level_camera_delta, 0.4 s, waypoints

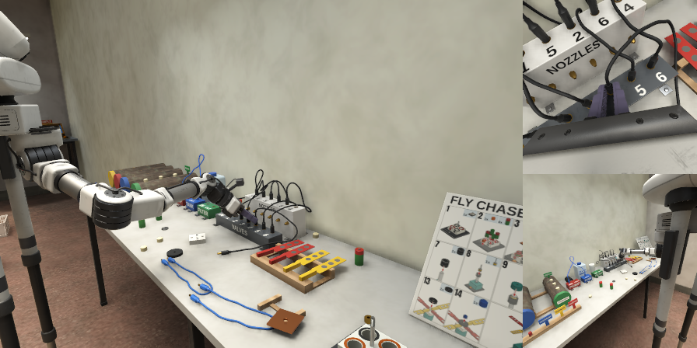R -47 435 1183, 73 67 17, 26 -3 -96, 13. Base. Camera 504, -1 22 98, 100 4 0

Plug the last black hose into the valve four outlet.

R500528500498501506487 B500500500
